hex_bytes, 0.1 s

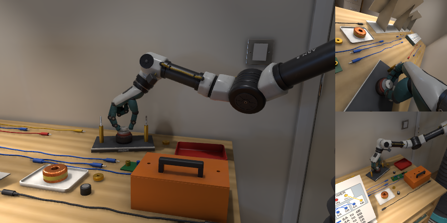R -140 250 812, 0 100 0, -99 0 -13, 26, tips 15 26 125, 24 67 126, 6 67 125, -10 42 56, -22 42 51. Base. Camera 1138, 1 23 97, 100 -3 0

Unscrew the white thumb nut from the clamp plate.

7FB8028038017FD9F2B5A8008008008008118008008008008027F1837800800800800800800
